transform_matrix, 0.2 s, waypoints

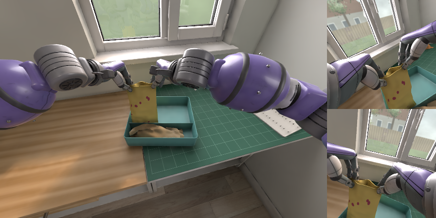R 564 53 252, 24 44 -87, 95 10 31, 0, tips 15 40 126, 21 54 127, 3 52 126, -13 47 121. L 547 141 250, 28 -28 -92, -95 4 -30, 0, tips 16 -36 125, 22 -50 125, 6 -48 126, -13 -47 122. Base. Head 2 45. Camera 168 3 515, 71 3 -71, 4 -100 0
right matrix: -0.219 0.947 0.236 0.564 0.895 0.099 0.435 0.053 0.389 0.307 -0.869 0.252; gripper: 0.000; thumb: 0.015 0.040 0.126; index: 0.021 0.054 0.127; middle: 0.003 0.052 0.126; ring: -0.013 0.047 0.121
left matrix: -0.121 -0.953 0.277 0.547 -0.958 0.039 -0.285 0.141 0.260 -0.300 -0.918 0.250; gripper: 0.000; thumb: 0.016 -0.036 0.125; index: 0.022 -0.050 0.125; middle: 0.006 -0.048 0.126; ring: -0.013 -0.047 0.122
base: 0.000 0.000 0.000
head: 0.036 0.784

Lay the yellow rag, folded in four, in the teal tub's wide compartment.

right matrix: -0.215 0.949 0.229 0.577 0.895 0.098 0.435 0.054 0.390 0.299 -0.871 0.247; thumb: 0.017 0.062 0.118; index: 0.020 0.040 0.121; middle: 0.005 0.046 0.123; ring: -0.013 0.048 0.122
left matrix: -0.121 -0.953 0.278 0.560 -0.958 0.039 -0.285 0.141 0.260 -0.301 -0.917 0.245; gripper: 0.001; thumb: 0.019 -0.071 0.107; index: 0.019 -0.028 0.115; middle: 0.005 -0.036 0.120
head: 0.034 0.784
